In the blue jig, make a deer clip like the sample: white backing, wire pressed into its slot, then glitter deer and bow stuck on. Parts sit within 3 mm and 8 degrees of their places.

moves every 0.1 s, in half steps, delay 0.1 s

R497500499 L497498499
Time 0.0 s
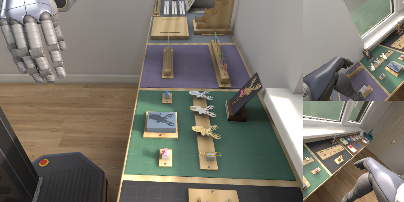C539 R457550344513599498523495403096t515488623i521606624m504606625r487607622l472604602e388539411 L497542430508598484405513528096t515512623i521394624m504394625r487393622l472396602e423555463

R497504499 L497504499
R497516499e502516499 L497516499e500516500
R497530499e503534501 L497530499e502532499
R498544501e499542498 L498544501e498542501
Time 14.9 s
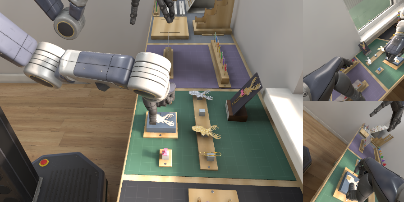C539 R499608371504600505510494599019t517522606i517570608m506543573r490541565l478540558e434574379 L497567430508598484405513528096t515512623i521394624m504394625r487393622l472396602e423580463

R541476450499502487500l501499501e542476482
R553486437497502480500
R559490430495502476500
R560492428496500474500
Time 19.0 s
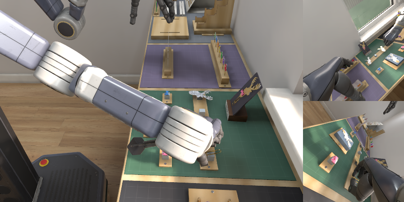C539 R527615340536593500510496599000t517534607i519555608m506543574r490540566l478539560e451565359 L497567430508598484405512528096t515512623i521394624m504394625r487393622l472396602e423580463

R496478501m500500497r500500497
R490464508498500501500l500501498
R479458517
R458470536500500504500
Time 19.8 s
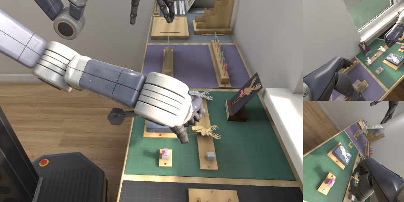C539 R515606351529596501509497600000t517534607i519555609m506543570r490540562l478540556e443570369 L497567430508598484405512528096t515512623i521394624m504394625r487393622l472396602e423579463

R422500569503496518500e445526536
R424500564503496518500e447524529
R432502556501496515500e448522522
R450506543502498510500e458516514
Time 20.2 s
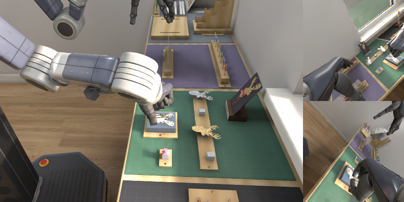C539 R497606366517598502507496600000t517534607i519555609m506543570r490540562l478540556e430577378 L497567430508598484405512528096t515512623i521394624m504394625r487393622l472396602e423580463

R468510527
R482514514501500504500
R491518505501500504500
R496514501
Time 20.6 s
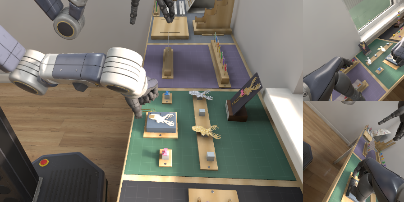C539 R489609373512599503506496600000t517534607i519555609m506543570r490540562l478540556e422580379 L497567430508598484405513528096t515512623i521394624m504394625r487393622l472396602e423579463

R498508501501498502500
hold
hold
hold
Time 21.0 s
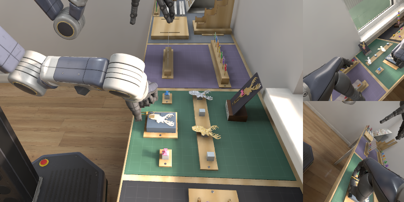C539 R489611373510599504506496600000t517534607i519555609m506543570r490540562l478540556e422580379 L497567430508598484405512528096t515512623i521394624m504394625r487393622l472396602e423579463

R498500501500504500500
R498502501499506503500
R497504499500508504500
R498506501501508504500
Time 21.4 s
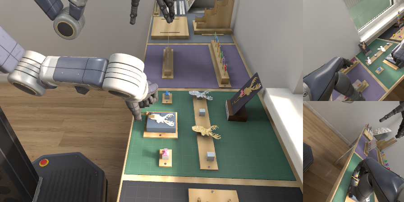C539 R488611373509600503510496599000t517534607i519555609m506543570r490540562l478540556e422580379 L497567430508598484405513528096t515512623i521394624m504394625r487393622l472396602e423579463

R498510501
R498512501
R497508499
hold
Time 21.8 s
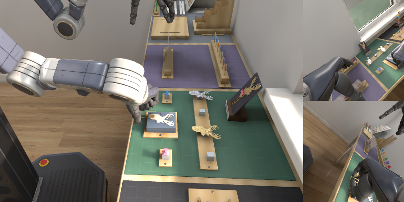C539 R488614373508600503512496599000t517534607i519555609m506543570r490540562l478540556e421581379 L497567430508598484405513528096t515512623i521394624m504394625r487393622l472396602e423579463

R498500501
hold
hold
hold
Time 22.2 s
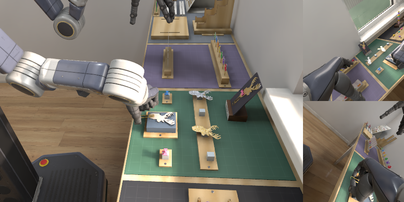C539 R488614373508600503512496599000t517534607i519555609m506543570r490540562l478540556e421581379 L497567430508598484405513528096t515512623i521394624m504394625r487393622l472396602e423579463

R499498498498500501500t500501499i500499499
Rt501500500i500499500
Rt500498500i500502500
Rt500497500i500503500
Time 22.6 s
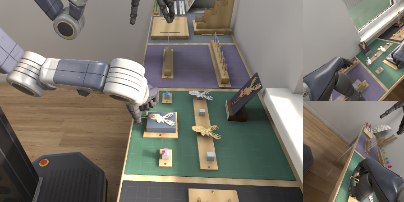C539 R488614373507600503512497599000t517534607i519555609m506543570r490540562l478540556e421581379 L497567430508598484405513528096t515512623i521394624m504394625r487393622l472396602e423579463

Rt500494500i499508500m500500501r500500501l500500501
Rt500493501i499511500m500500502r500500502l500500502
R498492501t500497499i499508499m500500502l501499502
R497484499m500500503r500500502l501499502
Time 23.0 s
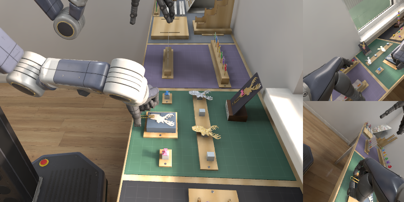C539 R488614373507600503512497599012t517527607i518565608m506543571r490540563l478540557e421581379 L497567430508598484405513528096t515512623i521394624m504394625r487393622l472396602e423579463

R506480493499500496500t500501499r500500502
R513482491495500491500l500500501
R520490486492498484500l500500501
R523496482488496479500m500500501
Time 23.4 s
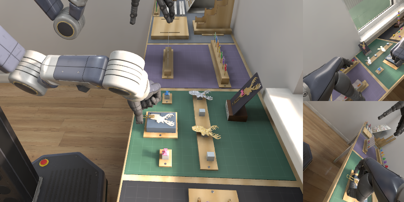C539 R491610371512599500511499599013t517527606i517567608m506543574r490540565l479539559e422580379 L497567430508598484405513528096t515512623i521394624m504394625r487393622l472396602e423579463

R521498483488496479500
R518498486491498482500
R515500490493498488500e501498502
R510500492495498491500e504498505
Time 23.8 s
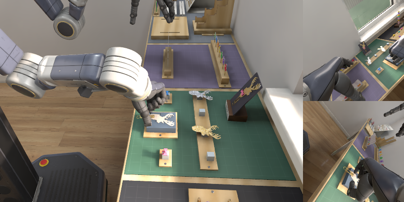C539 R496610367526596493509505599013t517527606i517567608m506543574r490540565l479539559e421581378 L497567430508598484405513528096t515512623i521394624m504394625r487393622l472396602e423579463

R507498495e503500501
R503498497499500498500e502500499
R499498498499500498500e501498502
hold
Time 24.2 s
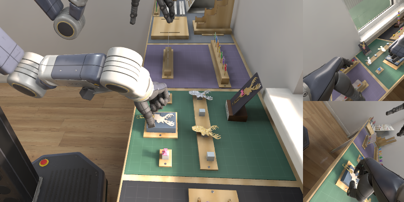C539 R498610366529595491509507599013t517527606i517567608m506543574r490540566l479539559e422581378 L497567430508598484405513528096t515512623i521394624m504394625r487393622l472396602e423579463

hold
hold
hold
R497508499
R497514499
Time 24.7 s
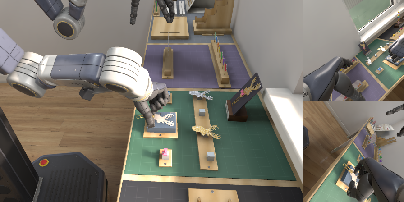C539 R498611366529595491509507599013t517527606i517567608m506543574r490540566l479539559e421581378 L497567430508598484405513528096t515512623i521394624m504394625r487393622l472396602e423579463

R498516501
R498516501
R497512499
R497510499
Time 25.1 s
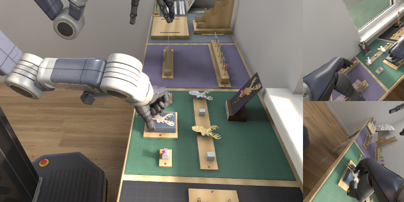C539 R498613366530595491509507599012t517527606i518566606m506543574r490540566l479539559e420581378 L497566430508598484405513528096t515512623i521394624m504394625r487393622l472396602e423579463

Ri500501502
hold
Ri499502503
hold
R497506497i499503504
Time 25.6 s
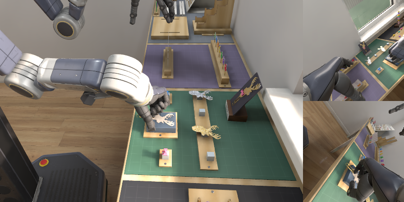C539 R498613367530595492509506599012t517527606i518565606m506543574r490540566l479539559e420581377 L497567430508598484405513528096t515512623i521394624m504394625r487393622l472396602e423579463

R497498497
R499486496i499503504
R503466497i499503502
R512450498i500500499
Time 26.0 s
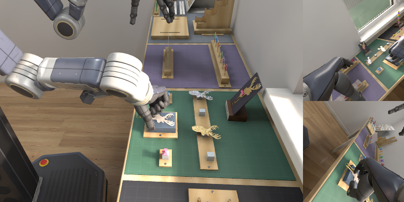C539 R498611366529595491509507599013t517527606i517568610m506543574r490540566l479539559e422581378 L497567430508598484405512528096t515512623i521394624m504394625r487393622l472396602e423580463

R532454494501502497500
R553470488505506496500i500498498
R572482481507506495500i500499499e566462498
R582488479508506493500e568458493
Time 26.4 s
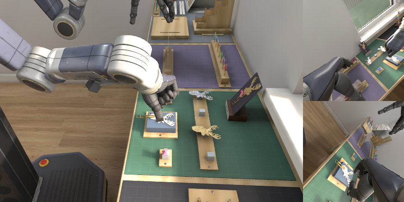C539 R506603365531595492511505599013t517527606i517567608m506543574r490540566l479539559e430576378 L497566430508598484405513528096t515512623i521394624m504394625r487393622l472396602e423579463

R575490482508506493500
R557492487506506493500
R537494490
R523496493501502497500
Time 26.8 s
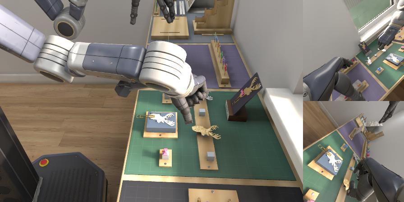C539 R523601360534594496516498599013t517527606i517567608m506543574r490540566l479539559e444568375 L497567430508598484405513528096t515512623i521394624m504394625r487393622l472396602e423579463

R514496497
hold
R500498500
hold
